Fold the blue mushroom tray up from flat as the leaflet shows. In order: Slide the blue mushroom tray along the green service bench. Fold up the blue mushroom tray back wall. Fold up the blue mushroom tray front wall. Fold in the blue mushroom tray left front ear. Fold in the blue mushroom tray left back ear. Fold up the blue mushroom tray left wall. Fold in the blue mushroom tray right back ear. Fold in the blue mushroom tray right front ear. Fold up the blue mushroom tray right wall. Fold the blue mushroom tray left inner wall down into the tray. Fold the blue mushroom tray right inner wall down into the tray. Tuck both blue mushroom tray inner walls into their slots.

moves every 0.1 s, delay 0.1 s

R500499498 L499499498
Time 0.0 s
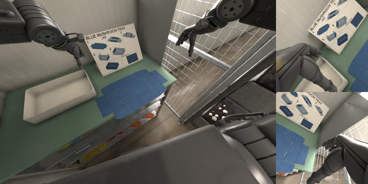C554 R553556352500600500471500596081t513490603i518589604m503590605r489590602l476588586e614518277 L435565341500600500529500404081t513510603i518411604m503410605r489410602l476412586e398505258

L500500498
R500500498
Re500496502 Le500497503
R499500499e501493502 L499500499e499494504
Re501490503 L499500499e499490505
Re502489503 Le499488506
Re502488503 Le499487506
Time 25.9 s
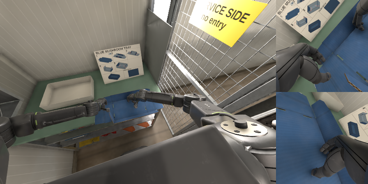C554 R487671346500600500418500557049t512508605i517569606m504571605r490568602l477570592e570601305 L438653332500600497508497400031t513482604i518439605m504439605r489439602l477437592e390572266

Rt502506499m500502502 L474495569487500499500
Rt502507499i500501500m500501502 L473504561
L474518547
Rm499500502 L480535525
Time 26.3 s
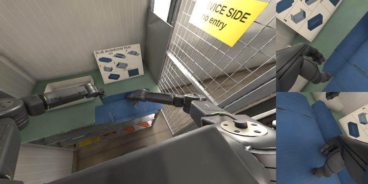C554 R487671346500600500418499557046t512510604i517568606m504571605r490568602l477570592e570601305 L431652349501599486507486401031t513482604i518439605m504439605r489439602l477437592e397567276

Ri501501500 L490542502e514524502
Rm499500502 L500528476e494512490
Ri501502500m499500502 L509508455e475499477
Rm499499502 L521493441503500500500e465497468
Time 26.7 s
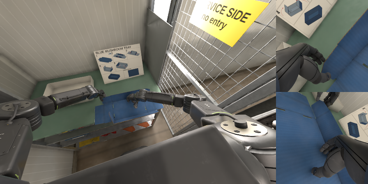C554 R487671345500600500418499557045t513511604i517568605m504570605r490568602l477570592e570601304 L428662347501599486508486401031t513482604i518439605m504439605r489439602l477437592e400573276

L533489439506500500500e469503467
L548490455512500500500e485514477
Rm499498502 L559492479516500501500e504523492
L560494509517500501500i500502500e523526510
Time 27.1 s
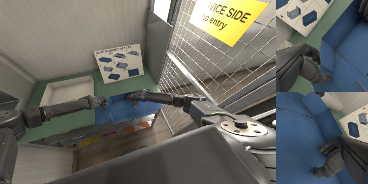C554 R487671346500600501418500557046t512511604i517568605m504570605r490568602l477570592e570601305 L440659333500600495508496400031t513482604i517438605m504439605r489439602l477437592e394576269

L555497533513500500500e535521523
Rt502504500m499497502 L540503549508500500500e541515530
Rt502504501 L526508551e540509529
L511504523501500500500
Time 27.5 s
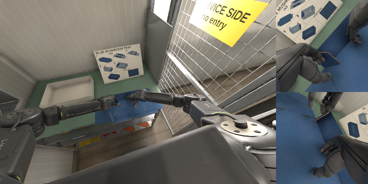C554 R487671346500600500418500557046t512511604i518568605m504570605r490568602l477570592e570601305 L454659344499600507508507401030t513482604i517441605m504439605r489439602l477437592e405581276

Rm499496502 L498494490
L478485466i500499500
L459481458e453483465
L446480463502499500500e450480458
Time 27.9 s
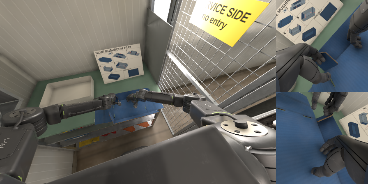C554 R487670346500600500417500556046t513511605i518569605m503569605r490568602l477570592e570601305 L450656339499600507508507401030t513482604i517440605m504439605r489439602l477437592e399579272

Rm499496502 L442481469505500500500e453480454
Rt502504500 L456483471509505500500
Rm499496502 L473484468514512500500
Rm499496502 L489485459517518500500
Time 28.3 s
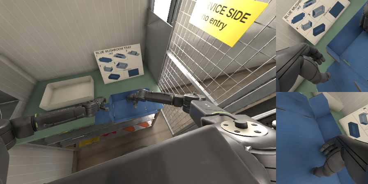C554 R487671346500600500417500556046t512510605i518569605m503569605r490568602l477570592e570601305 L436651330500599516504516401030t513482604i517440605m504439605r489439602l477437592e386575258

Ri500500501 L496487448520521499500
Rt502504499 L494500440522520498500e478507426
L490516434523519497500e486515419
Rm500496501 L487529438521517496500e495519428
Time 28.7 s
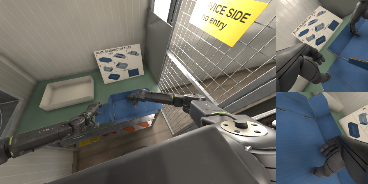C554 R486671346500600501417499556043t513513604i518568606m503569606r490568602l477570592e570601305 L433649314506592538485538409031t513482604i517439605m504439605r489439602l477437592e378577236

Ri500500499 L486536446517514496500
Rm500496501 L490531461511510497500
Rt500499500 L495521477506506498500
Rm500495501
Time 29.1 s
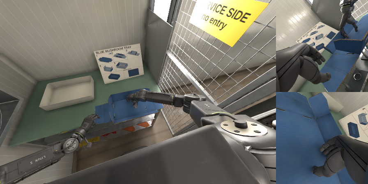C554 R487671346500600501418499557043t514513604i518569605m503569605r490568602l477570592e571601305 L430657301515586550476552418031t513482604i517439605m504439605r489439602l477437592e379581224

hold
Rt500498501
hold
Rt499497501m500496502r500501500l500501500
R506512498t499495501i499502501m500498502r500502500l500502500 L494511501505500499500
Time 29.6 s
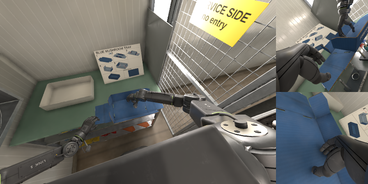C554 R487671346500600500418500557043t514513604i518568605m503568605r489568602l477570592e570601305 L430659299516585551475553419031t513482604i517439605m504439605r489439602l477437592e379582222

R506510498 L486526499512500497500
R506509498t499494501m501498502 L486539499514500496500
Rt498493500i500502500m501498501 L491543500
R505510498t498493500i500502500m501498501 L497535506505501498500
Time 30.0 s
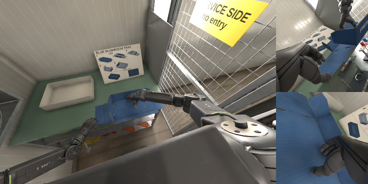C554 R487670346500600500418500557045t514512605i517569606m503569606r489570602l477572592e571601305 L426666300518578559477562425031t513482604i517439605m504439605r489439602l477437592e381586223

L498524514
Rt498495500m500499502 L497510518
Ri499502500m500499501 L496500519
Rt499494499 L496489515499499501500
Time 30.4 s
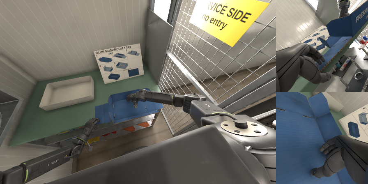C554 R487670346500600500418500557048t513508605i518569606m504569605r489570602l477572592e571601305 L425673303520576561477565427031t513482604i517439605m504439605r489439602l477437592e386593227

Rt500504500i500497500m500498500 L497480509498498501500
Rt501515498i500492499m500496499 L500467506497497501500
Rt502527496i500487498m500493499 L504455506496496502500
R504509498t502530494i499484498m500492499 L514444511495494502500
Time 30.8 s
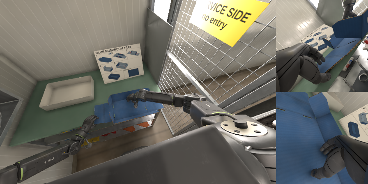C554 R487671346500600500418500557043t512513604i518570605m503566604r489570602l477572592e571601305 L424665307517578560479562425031t513483604i517439605m504439605r489439602l477437592e383588226

Rt502521496i499487499m500497500 L525437515494491502500t500499501e487476493
Rt499487502i500497501m500503501r500497500l500498500 L539437519493494502500t499498501e491481507
Rt499476504i501504501m500507501r500500501l500499500 L552442522491499502500t499496500e495486522
Rt499479503m500508501r500501500 L562457524490504502500t499495500e503497537
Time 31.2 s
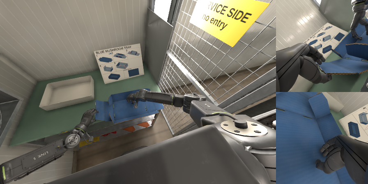C554 R487671346500600500418500557033t513520604i517567605m503565605r489569602l477571592e571601305 L433646312511583555483557419032t512484605i517439605m504439605r489439602l477437592e379582226

Rt500488501i501503501m500507501l500501500 L567474525490507502500e510505549
Rt500490501i501503501m500506501 L567488525490507502500t501496500
Rt499491501m500506501 L564497524491507502500
Rt499492500i500503501 L538498517491508503500
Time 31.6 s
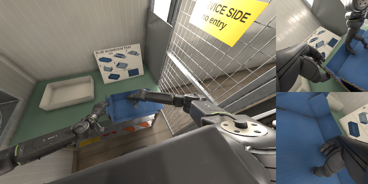C554 R487671346500600500418500557044t513512604i518569605m504569605r489570602l477572592e570601305 L450640318512587547478549416030t510482605i517439605m504439605r489439602l477437592e381583237

Rt499493500 L500497508491510503500t504497499
L463493502490511503500
Rt500499500 L439489498490512503500t504496499m499501501e472446481
Rt500502500m499503501 L441484500490513503500
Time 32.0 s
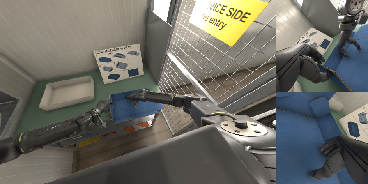C554 R487671345499600500418500557052t512505605i518569606m504570605r489570602l477572592e570601305 L451639320513592537467539414029t513481604i517439605m504439605r489439602l477437592e382580245

Rt500503500 L456480504491513503500
Rt501504500i500503500 L490476513492513504500t501500500
L525474522492512505500t500501500m500500499
R504497500498504497500t501504500m500502501 L549488524489507506500t499502500
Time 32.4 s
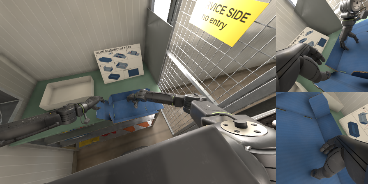C554 R487671346500600500418500557051t512507605i517569605m503571605r489570602l477572592e571601305 L442632323515596525452529417027t514480604i517439605m503440606r489439602l477437592e377560248

R506480500498509497500 L558511521485498508500t498502500
R514464506497517496500i500503500 L555536518483492509500e549503574
R524451512497525496500t499500500i500499500m500499500 L549553516483490510500
R540454524496529496500t500499500i500498500m500497500 L539566514486492509500
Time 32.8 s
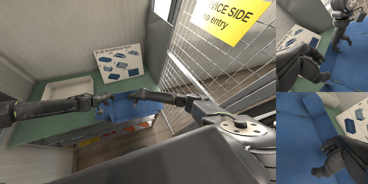C554 R491663345503600497427504568050t513510605i518572605m503573606r489570602l477572592e574599303 L458639328506599509453510412029t513481604i517439605m503440605r489439602l477437592e391558269

R554464537496530496500m500497499e524479506 L529576513488494507500
R563475549495526496500 L518576510492497505500
R565482555496522496500 L509570506
R557488550496516497500 L502556502
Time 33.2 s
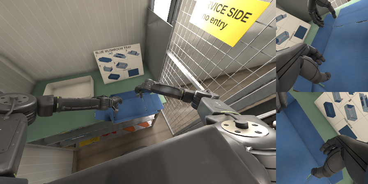C554 R508653359505599491450511586048t513509605i518570606m503569605r489570602l477572592e581593305 L465661332499600497457497410029t513481604i517439605m503440605r489439602l477437592e405570280

R546491539497511498500 L499541498
R529495524 L498525497
R516496512 L499513497
hold
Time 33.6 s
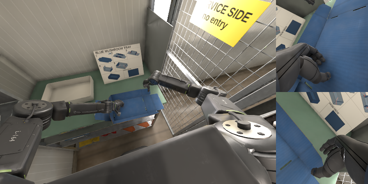C554 R519651368505599487458514590048t513509605i518570606m503569605r489570602l477572592e584590306 L465670332499600498457497410028t513481604i517440605m503440605r489439602l477437592e408577279

R501500502 L498508497m501499501
L498508497499500500500i501498501
hold
Lt500501501i501497502
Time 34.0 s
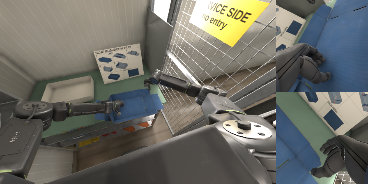C554 R520651370506599487458514590048t513509605i518570606m503569605r489570602l477572592e584589307 L465671333499600499457499410028t513482604i517441604m504441604r489439602l477437592e408578279

Rt500501500i500499500m500499500r500499500l500499500 Lm500498502
R503509507500501500500t500505500i500495500m500495500r500495500l500495500 Lm500497502
R508521518500502500500
R510532518t500505500i500495500m500495500r500495500l500496500 Li501496501
R509537508t500504500i500495500m500495500r500495500l500496500
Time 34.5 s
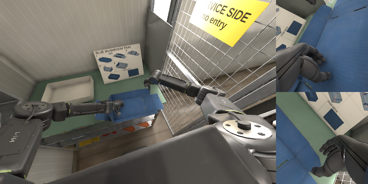C554 R521655373505599487459514590040t513513605i518566606m503565605r489566602l477567592e581591307 L465670333500600499457499410028t513481605i518441605m504440605r489439602l477437592e408579279

R509526485t500504500i500495500r500495500l500496500 Lt499502500i501495501m500496501
R511507463t500506499i500496499m500499500r500497500
R509492445502500500500t499500500i500499500m500499500r500499500l499500500e540495476
R502488434505500502500t500505499i500496499m500498500r500497500l500497500e542495472 Li501494501
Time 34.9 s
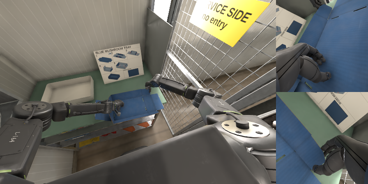C554 R525662368505599488460513591030t513518604i518561605m503562605r489561602l477563592e586592303 L465670333500600499457499410028t513481605i518441605m504440605r489439602l477437592e408578279

R484491437509500504500t501516496i500489498m500495499r500494500l500494500 Lm499496501
R463493449514500507500t500499500i500499500m500501500r500497500l500497500 Lm499496501
R446494473514500507500t500495501m500501500r500502500l500502500 Lt499502500i501494502
R438496498512500506500i500506501r500504500 Lm499496502
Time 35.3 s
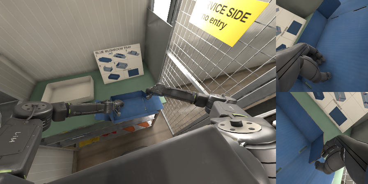C554 R521659352503600496460505591017t513527602i517556604m503559605r490557602l477559592e592593297 L465670333499600499457499410029t512481605i518440605m503440605r489439602l477437592e408579279

R441501520508500504500
R449508533504500502500 Lt501500500i501493501
R473505521 Lm500497501
R500496496500499500500 Lt501499500
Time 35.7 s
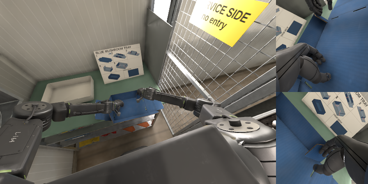C554 R502660357497600507460493591030t513518604i517561605m503560605r489561602l477562592e577602299 L465670333500600499457499410031t512483605i517440606m503439605r489439602l477437592e408579279

R532486482i501501500e536485491 Lt500499500
R558479482e556472487 Li501492501
R566480492501500501500
R561483499504500502500i500499500 Lm500497501
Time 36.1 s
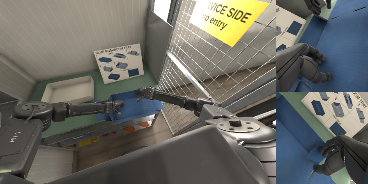C554 R508656353497600507459493591030t513518604i518561605m503560605r489561602l477562592e586599297 L465670333500600499457499410031t513482605i518440605m503439605r489439602l477437592e408579279

R545489488507500503500
R528495468511500505500
R516497449513500506500 Li501492501
R510497438513500506500
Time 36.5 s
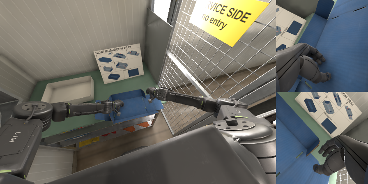C554 R524652350494599513460486590030t513518604i518561605m503560605r489561602l477562592e600591290 L465670333500600499457499410031t513483605i518440605m503439605r489439602l477437592e408579279

R510495433511500505500e526492461 Lt500499500m500498502
R512493430509500504500e526487464
R517501436506500503500
R522515447
